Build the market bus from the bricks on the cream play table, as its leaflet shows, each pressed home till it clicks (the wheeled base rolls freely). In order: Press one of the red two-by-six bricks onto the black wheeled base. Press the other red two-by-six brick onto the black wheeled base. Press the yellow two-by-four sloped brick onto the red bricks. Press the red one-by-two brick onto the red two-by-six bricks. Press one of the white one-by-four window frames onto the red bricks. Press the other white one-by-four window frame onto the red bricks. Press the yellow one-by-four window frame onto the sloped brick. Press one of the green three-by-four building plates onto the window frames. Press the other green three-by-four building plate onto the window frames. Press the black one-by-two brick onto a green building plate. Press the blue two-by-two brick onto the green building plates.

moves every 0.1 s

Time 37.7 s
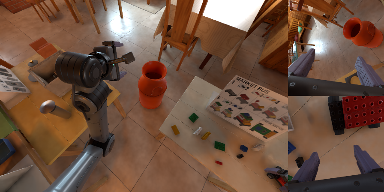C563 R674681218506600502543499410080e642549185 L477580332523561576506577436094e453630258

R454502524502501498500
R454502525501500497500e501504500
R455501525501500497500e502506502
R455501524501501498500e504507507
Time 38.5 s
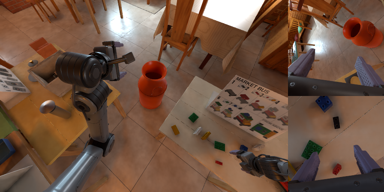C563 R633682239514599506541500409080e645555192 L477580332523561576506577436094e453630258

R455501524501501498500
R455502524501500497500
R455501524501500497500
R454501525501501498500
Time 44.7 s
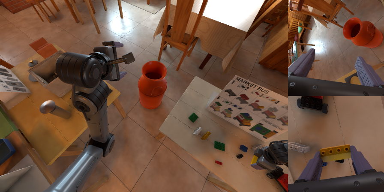C563 R659679237524595478434500425063e646567194 L477581332523561576506577436094e453631257

R547496480500514500500e498500490
R547497480500513500500e499502494
R547498480500512499500e500502500
R545498481500511499500
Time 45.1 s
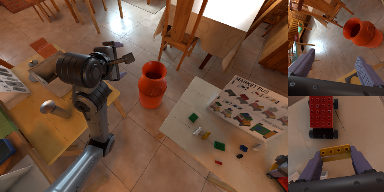C563 R683677226518595474418500443063e646567192 L477581332523561576506577436094e453631257

R538500483500511500500
R529504487500511500500
R515511494500507499500
R504516499500503499500
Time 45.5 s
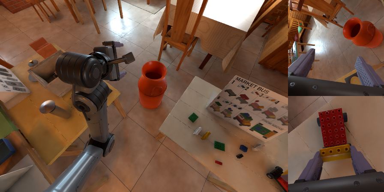C563 R696678221514595471411500455063e647568198 L477581332523561576506577436094e453631257

R500512500
R500505500500501500500
hold
hold
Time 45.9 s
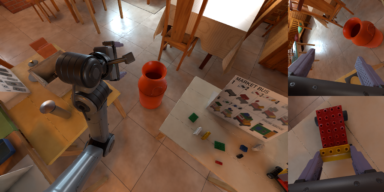C563 R696683221514595471410500457063e647569200 L477581332523561576506577436094e453631257

hold
R499501502
R499502502
R500505502
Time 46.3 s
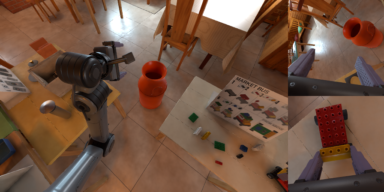C563 R696683221514595471410500457063e647569201 L477581332523561576506577436094e453631257

R501507501
R500509500
R500509499
R500508499
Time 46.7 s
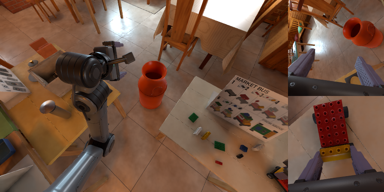C563 R696687221514595471410500457063e648570204 L477581332523561576506577436094e453631257

R500506499
R499504498
R499502499e500497502
R501501500e500496505
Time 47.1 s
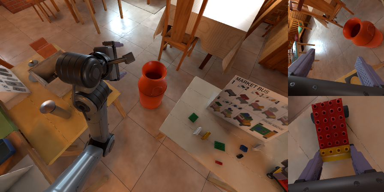C563 R696689221514595471410500457063e648570206 L477581332523561576506577436094e453631257

R501502501
R500504502
R498507502
R496509502
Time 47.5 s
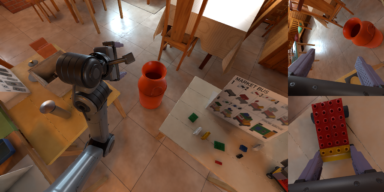C563 R696689221514594470410500457063e648570207 L477581332523561576506577436094e452631257

R495511503
R494513502
R494512501
R494512500
